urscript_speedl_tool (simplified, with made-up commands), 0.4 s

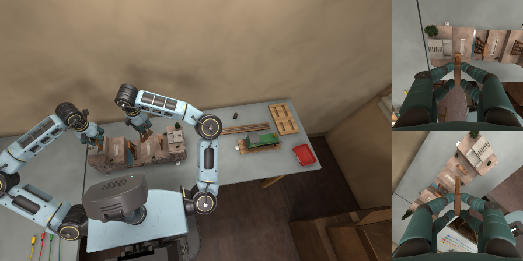R -238 782 414, -1 100 -1, 81 0 -59, 6, tips 19 -11 130, 19 11 130, -19 10 130, -19 -12 130. L -451 833 376, 0 100 0, 98 0 18, 6, tips 19 10 131, 19 -12 131, -19 -11 131, -19 11 131. Base. Camera 1986, 0 89 45, 100 0 0

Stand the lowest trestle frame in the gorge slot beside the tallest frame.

right: speedl(in_tool([0.019, 0.019, 0.077, -0.01, 0.00, -0.48]), a=5)
right: rq_move(255)
right: set_thumb([0.000, 0.000, 0.000])
right: set_index([0.000, 0.000, 0.000])
right: set_middle([0.000, 0.000, 0.000])
right: set_ring([0.000, 0.000, 0.000])
left: speedl(in_tool([0.034, 0.037, 0.139, 0.03, -0.01, 0.03]), a=5)
left: rq_move(255)
left: set_thumb([0.000, 0.000, 0.000])
left: set_index([0.000, 0.000, 0.000])
left: set_middle([0.000, 0.000, 0.000])
left: set_ring([0.000, 0.000, 0.000])
set_base([0.000, 0.000, 0.000])
